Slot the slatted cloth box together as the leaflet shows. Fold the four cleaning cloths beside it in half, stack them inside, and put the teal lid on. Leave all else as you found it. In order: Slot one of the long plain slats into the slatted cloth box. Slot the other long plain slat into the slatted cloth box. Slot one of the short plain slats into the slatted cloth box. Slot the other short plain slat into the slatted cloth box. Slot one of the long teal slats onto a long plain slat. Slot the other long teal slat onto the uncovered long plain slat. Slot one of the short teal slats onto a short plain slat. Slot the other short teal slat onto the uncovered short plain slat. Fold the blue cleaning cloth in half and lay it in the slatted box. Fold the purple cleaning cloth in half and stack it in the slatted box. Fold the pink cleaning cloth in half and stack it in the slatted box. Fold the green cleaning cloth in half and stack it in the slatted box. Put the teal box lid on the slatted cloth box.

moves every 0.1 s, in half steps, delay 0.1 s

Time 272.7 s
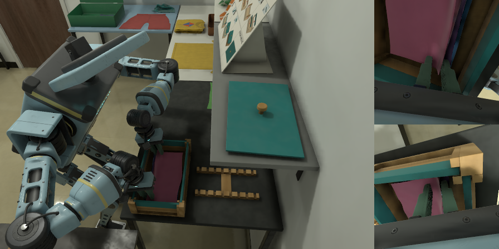C544 R457720377526597498404526510017e394664320 L462720432526596497404527510018e473661506

R497486500 L499486502
R497482500499500502500 L497482500500500503500
R498478499 L497478500
R500474500500500503503 L499476502500500503503
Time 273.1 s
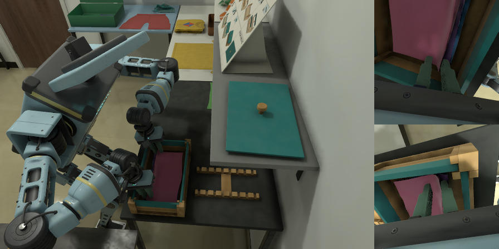C544 R456717377525597497404525510017e394663320 L461717432525597498404525510018e473660506

R500470500500500506500 L500470500500500506500
R503464500501500508503 L503464500501500508500
R506460500501500511500 L506460500501500511500
R506458500502500513503e520478507 L506458500501500514505
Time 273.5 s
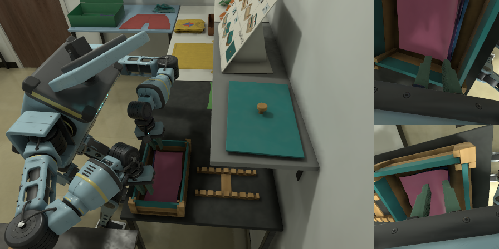C544 R457709377521598498403521510022e396661320 L461710432520598498403520510021e473657507

R506462500501500511500 L506462500502500513500
R506468500499500510500 L506468500502500510500
R503476500501500508500 L503476500501500508500
R503482500 L503482500
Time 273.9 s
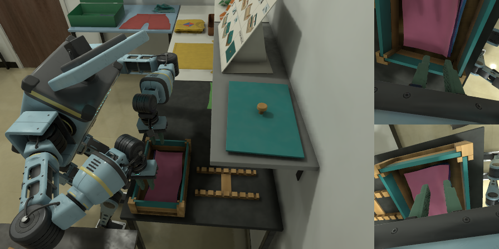C544 R458701377512599498401512510025e400657322 L463702431511599499401512510026e473654507

R501490498500500503500
L500498500
R500500500500500500500
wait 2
B501502500
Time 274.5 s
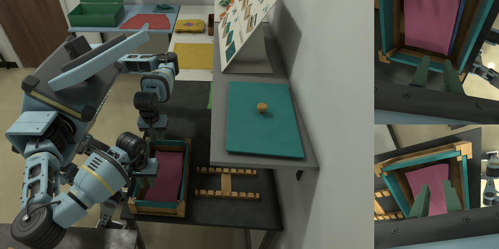C544 R458700377510599499401510510025e401656322 L463700432510599499401510510026e473653508

B502506500
B503510500
B505515500
B506519500
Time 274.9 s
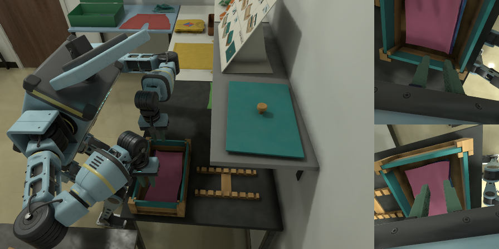C544 R459700379510599499401511510025e402656324 L464700434510599499401511510026e474653510

B507523500
B508526500
B509529500
B510532500
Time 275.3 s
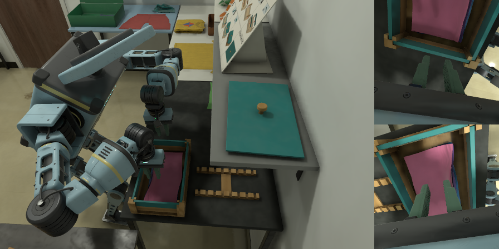C544 R463700388510599499401511510025e407656333 L468700443511599499401511510026e479653519

B511534500
B512535500
B512536501
B511537501
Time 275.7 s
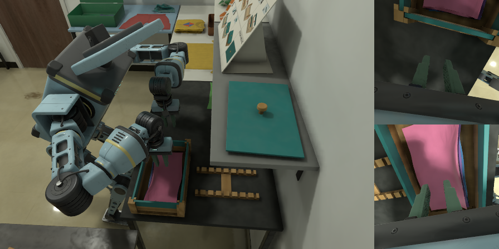C544 R470700402510599499401511510025e414656347 L475700457510599499401511510026e486653533

B511537500
B512537500
B512536500
B511534500
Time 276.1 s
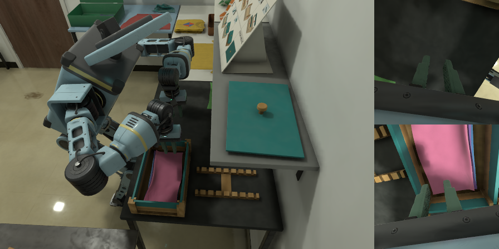C544 R478699418510599499401511510025e421656363 L483700473511599499401511510026e493653549

B510531500
B509529500
B508527500
B507524500
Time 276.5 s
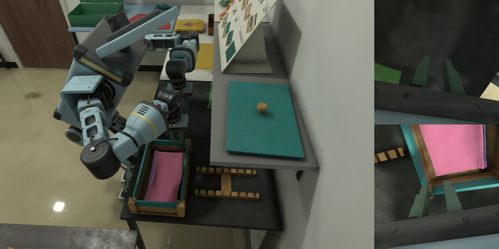C544 R484700431510599499401511510025e428656376 L490700486510599499401510510026e500653562

B507520500
B505515500
B504511500
B502507500
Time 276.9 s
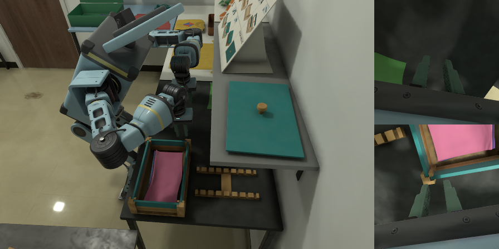C544 R489700440510599499401510510025e432656385 L494700495510599499401510510026e504653571

hold
hold
hold
hold
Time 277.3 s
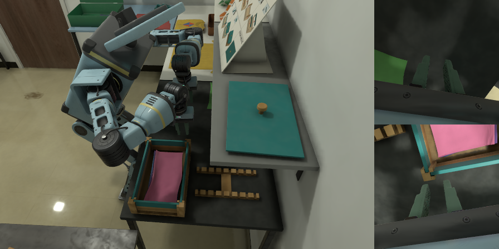C544 R489700442510599499401511510025e433656387 L494700496510599499401510510026e505653572

hold
R504500511 L505500510
R510502522 L510502522
R517504536 L517504536
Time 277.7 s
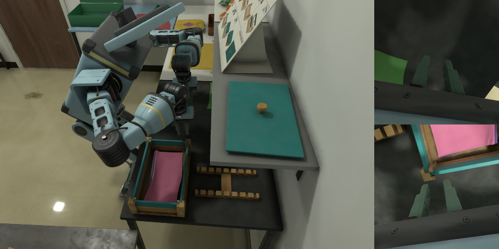C544 R490700442510599499401511510025e434656387 L495700497511599499401511510026e505653573

R522504548500500497503 L522504548498500499503
R527504558 L527502558500500497500
R530504563 L530502563
R530506566 L530504566
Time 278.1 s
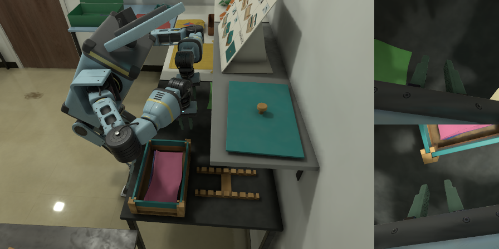C544 R494700452512599499401512510028e444656392 L499701507512599499401512510029e506654584

R530506566e564492545 L532506567
R530506566500500497500e558488546 L532506567500500497500
R532504567 L529504567
R530504569 L529504567
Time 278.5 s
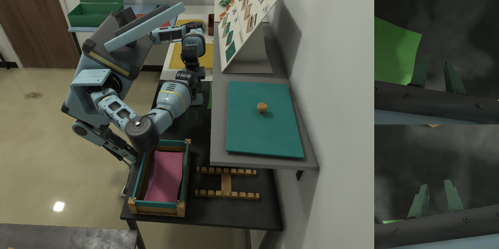C544 R501702467512599498401512510028e458655401 L507702522513599498401513510029e506656599

R532506567501498498503 L533506566501500498503
R533510563500500497500 L534510564
R534514561500500497500 L537512561500500497500
R538518560 L538516560
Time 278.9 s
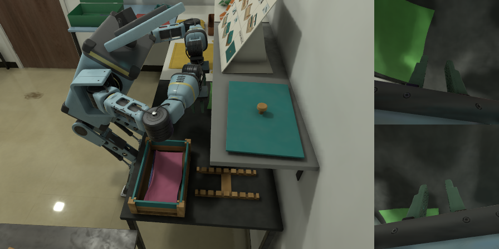C544 R509703482513599498401513510031e470655413 L514703537514599499401514510032e503657614

R539520558500500497500 L539520558
R541522557501500496500e532504555 L541522557501500498500e479506548
R541522557501500496504 L541522557500500497504e478504547
R541520557 L541520557
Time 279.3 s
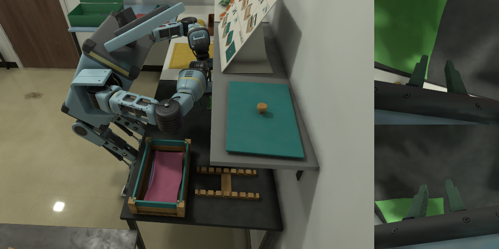C544 R517708495515599498402515510031e479657426 L522708550515599499402515510032e499660626

R539522558501500498504 L542522555500498497503
R545522552500500500500 L546522551500498500500
R550522543500500503500 L550522543502500504500
R556520536502498507500 L556520533501500508500
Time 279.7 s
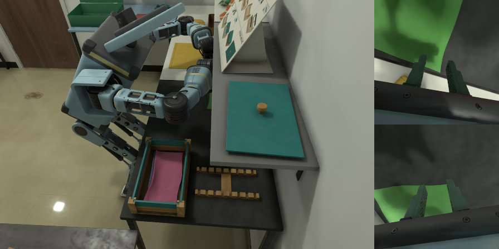C544 R527712507516599498402516510036e485659440 L532713562516599498402516509037e494662634

R560520528502500510500 L561520524501500511500
R564516518501500511500 L566518512501500511500
R566514510502500513500e507502568 L565516501501502511500
R561512503502500510500 L559512496501502511500
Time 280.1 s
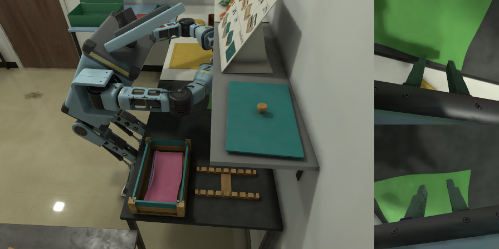C544 R540717513508600499401508510036e488663454 L545717567508600499401508509037e496664631

R555508498501500508500 L552510495502500510500
R540506497502500507500 L539506494500500506500
R527504497502500504500 L527504497500500503500
L513502498
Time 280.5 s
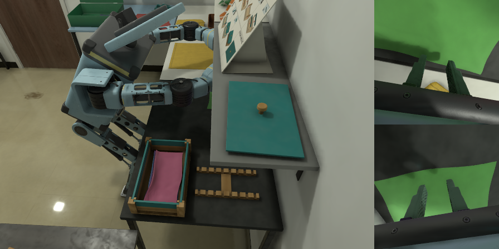C544 R552719513500600500400500510036e489663469 L557719566501600500401501510037e501665621

R506500500
L500500500500500500500
hold
hold
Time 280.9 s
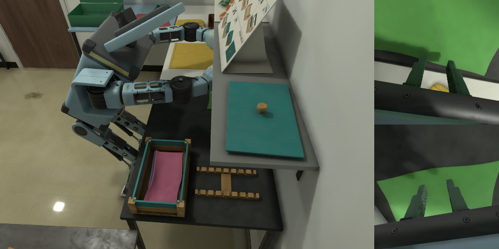C544 R553719513500600500400500510036e488663473 L559720566500600500401500510037e502665619

R500512497500502500500 L503512500500502500500
R500524494500506500500 L507524501
R501530493498506499500 L510530501500504500500
R500526494498504499500 L508528499
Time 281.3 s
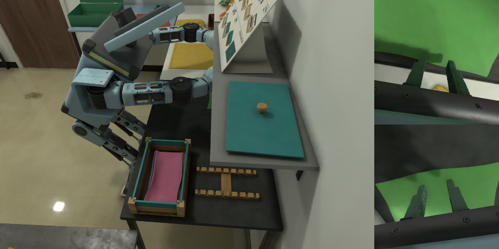C544 R553722512500600500401500512036e488665472 L559722566500600500401500511037e502666618

R500516497500502500500 L503518500501502498500
hold
R499500502 L500500500
hold
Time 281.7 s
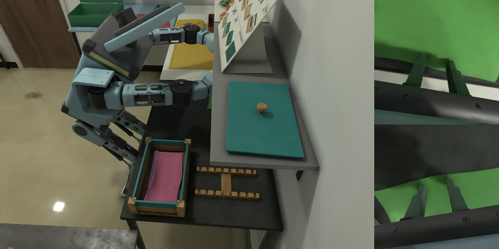C544 R554725511500600500401500514036e488667471 L560726566501600500401501513037e502668617

hold
R500502500 L500502500
R500506500 L500504500
R500508500 L500506500
R500506500 L500508500
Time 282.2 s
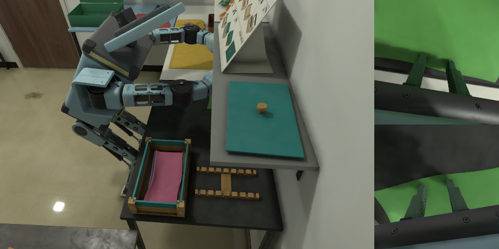C544 R553726511500600500401500513036e488667471 L560727566501600500401501513037e502668617

R500506500 L500508500
R500506500 L500506500
R500508500 L500506500
R500508500 L500508500
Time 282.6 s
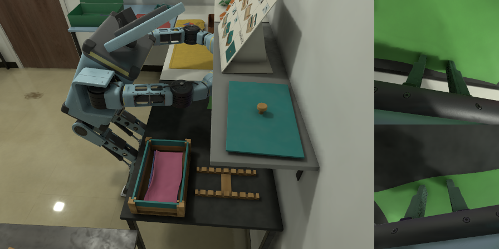C544 R553727511500600500401500513036e488668471 L560728566501600500401501513037e502669617

R500508500
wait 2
R500508500499500502495 L500508500499500502494
hold
R500506500
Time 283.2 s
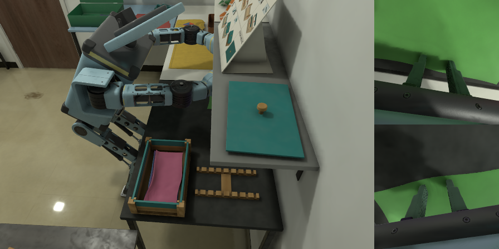C544 R553727511500600499401501513032e488668472 L560728566500600500401500513032e502669617

hold
R500508500502500501494 L500506500500500500494
hold
R500506500
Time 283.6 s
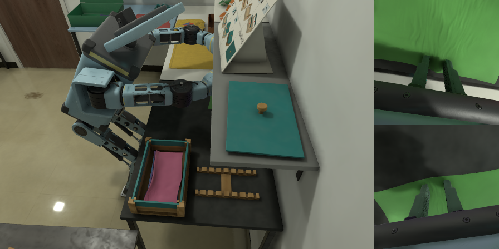C544 R553727511500600499401500513026e488668472 L560728566500600500401500513026e502669617

L500508500
R500508500500500500494 L500508500502500501495
hold
hold
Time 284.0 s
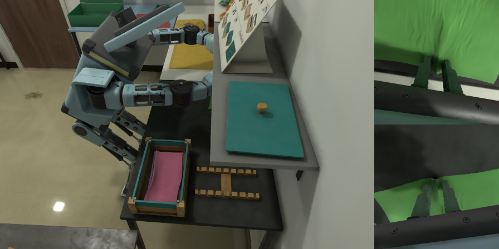C544 R553727512501600499401501513021e488668472 L560728566500600501401500513022e502669617

hold
R500506500502500501495 L500506500500500500494
hold
L502508501
R500508500
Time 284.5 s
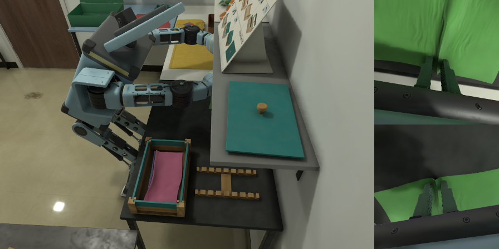C544 R553727512500600500401500513016e488668472 L560728566501600501401500513016e502669617

R501508498499500502494 L500508500499500502494
hold
hold
hold
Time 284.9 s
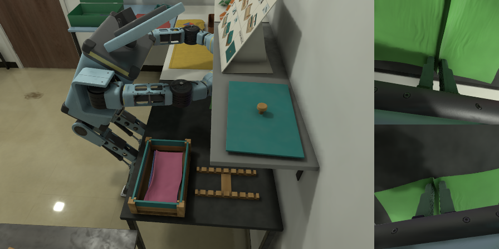C544 R554727512500600499401500513011e488668472 L560728566500600500401500513011e502669617

R498506499500500500497 L502506501500500500497
R498508499500500500497
L500508500
hold
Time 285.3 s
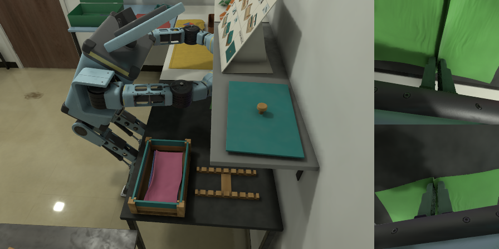C544 R553727512501600500401501513006e488668472 L560728566500600500401500513007e502669617

R501506498502500501495 L502508501500500500495
hold
R501508498
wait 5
R501502498498500499500 L499502502
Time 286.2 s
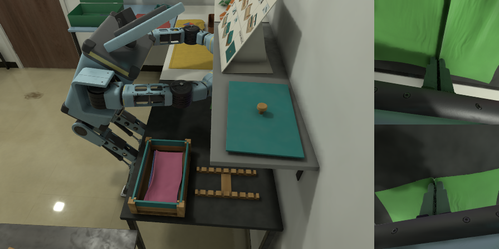C544 R553727512500600500401500513002e488668471 L560728566501600500401501513003e502669617

R498496499498500496500 L499496502501502496500
R498486499498500490500 L499486502499502492500
R498476499498500487500 L496476502498500487500
R492470501498500485500 L493470502497500482500
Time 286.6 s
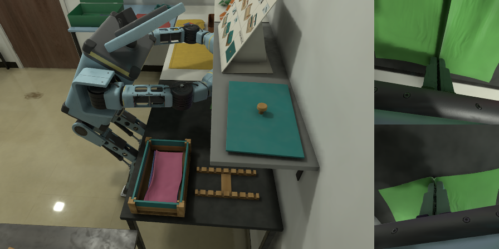C544 R553725512506600499401506513002e488667468 L560726566505600500401505514003e501668619

R489468501497500479500 L489468501497500479500
R484468500497500473500 L485466502495500475500
R477468502495500472500 L479466503497500470500
R472466502495500472500 L473466503497500470500
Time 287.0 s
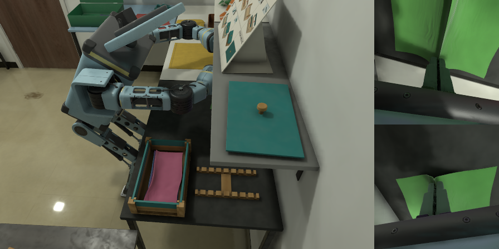C544 R550718512523597496404523513002e488663457 L557718567523597497404523513003e498666628

R468466504497500473500e495472464 L468466504495500475500
R460468503498500477500e494470468 L460468503496500478500
R455468503496500480500 L455468503497500479500
R452466503496500480500 L454466505499500480500
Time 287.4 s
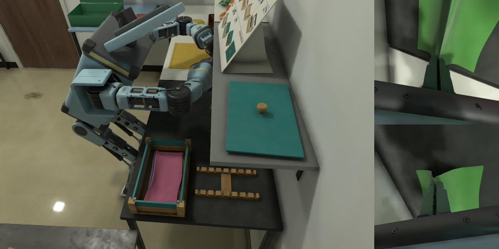C544 R542710513541591494410542512002e487658448 L549711567541591494410542513003e491664638

R452466503497500482500 L452466506499500483500
R450462499 L451462502
R448458499499500502500 L448458499500500500500
R446456498500500506500 L446456498500498506500
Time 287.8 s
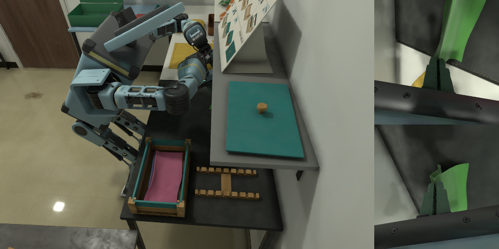C544 R531702513550586493415551511002e485653444 L538703568550586493414550512003e486662645

R447456497501500508500e492468491 L448456499502498507500e496468505
R450452494501500508500 L450454496503500508500e500468500
R451450492501500508500 L453450490502500510500
R457448489501500511500 L457448486502500513500
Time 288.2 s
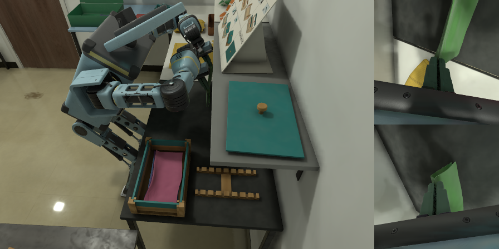C544 R519692513546589494412546512002e484646441 L526692567545589494412546512003e485656645

R461448484501500514500 L461446484502500513500
R465452485501500514500 L465450485502500513500
R471456488501500511500 L470458489501500511500
R478466492501502508500 L478468492501500508500
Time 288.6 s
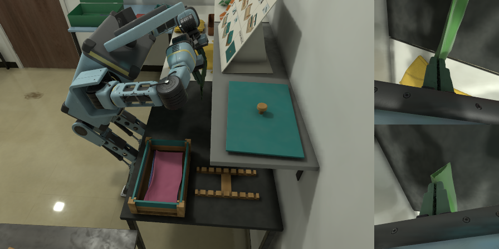C544 R511680510537593495408537512002e481641438 L518681564537593495408537513003e488650641

R484478494500502506500 L484478494500500506500
R493490496 L493488496
R498498499499500502500
hold
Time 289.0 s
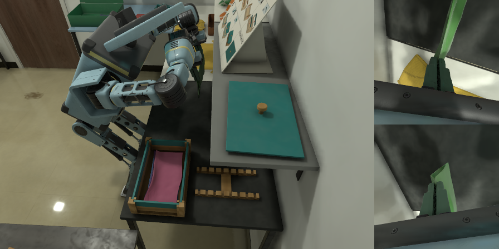C544 R508676509534594495407534513002e480638437 L515676563534594495407534513003e489647639

hold
hold
hold
hold
